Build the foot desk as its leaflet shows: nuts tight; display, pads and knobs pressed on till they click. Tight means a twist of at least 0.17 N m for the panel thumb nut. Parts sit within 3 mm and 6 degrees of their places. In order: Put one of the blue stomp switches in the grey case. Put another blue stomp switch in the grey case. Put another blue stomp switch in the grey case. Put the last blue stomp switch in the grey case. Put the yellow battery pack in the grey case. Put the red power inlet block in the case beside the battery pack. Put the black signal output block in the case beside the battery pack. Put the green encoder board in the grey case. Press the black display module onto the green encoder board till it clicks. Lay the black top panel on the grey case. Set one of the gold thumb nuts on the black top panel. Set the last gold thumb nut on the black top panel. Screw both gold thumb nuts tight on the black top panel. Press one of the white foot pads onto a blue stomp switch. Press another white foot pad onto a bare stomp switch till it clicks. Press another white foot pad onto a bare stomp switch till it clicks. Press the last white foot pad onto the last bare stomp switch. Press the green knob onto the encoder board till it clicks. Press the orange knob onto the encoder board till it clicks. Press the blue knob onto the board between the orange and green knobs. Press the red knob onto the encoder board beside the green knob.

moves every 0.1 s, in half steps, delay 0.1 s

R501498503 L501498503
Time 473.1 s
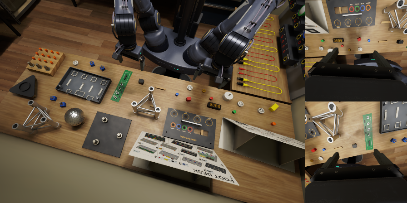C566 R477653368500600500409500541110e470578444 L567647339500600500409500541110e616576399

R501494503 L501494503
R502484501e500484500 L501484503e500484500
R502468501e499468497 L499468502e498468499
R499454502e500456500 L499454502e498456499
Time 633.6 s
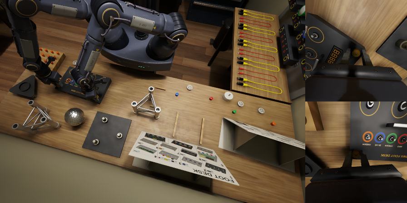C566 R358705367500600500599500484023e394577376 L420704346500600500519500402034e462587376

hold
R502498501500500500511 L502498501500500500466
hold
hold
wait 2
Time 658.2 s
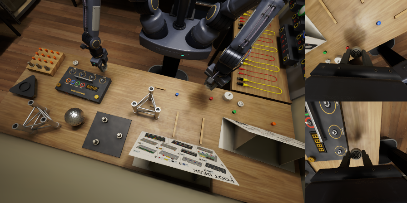C566 R428695393500600500532500595034e450565418 L582672349500600500438500578035e614555390

L502500501500498500500
hold
R502500501
B501494500
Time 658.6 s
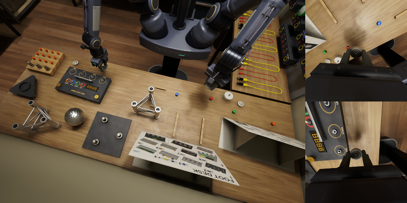C566 R428695393500600500532500595034e450565418 L582672349500600500437500578035e614555389

B502484500
B503472500
B504460500
B505451500
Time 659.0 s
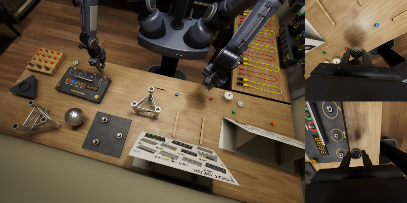C566 R423695393500600500532500595034e444565418 L576673349500600501437499578035e608555390

B506442500
B506437500
B507433500
L501498503 B507431500
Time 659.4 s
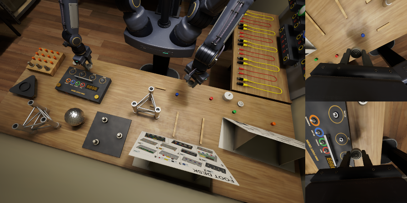C566 R397695398500600500532500595034e415565423 L550672354500600500437500578035e579555395

B507433500
B507435500
B506441500
B505447500
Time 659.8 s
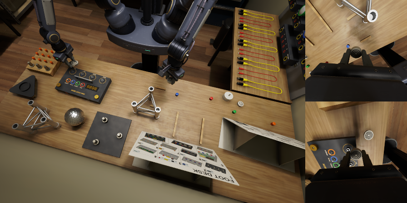C566 R372695402500600500532500595034e394565427 L525672358500600500437500578035e558555398

B504456500
B503468500
B502479500
B501491500
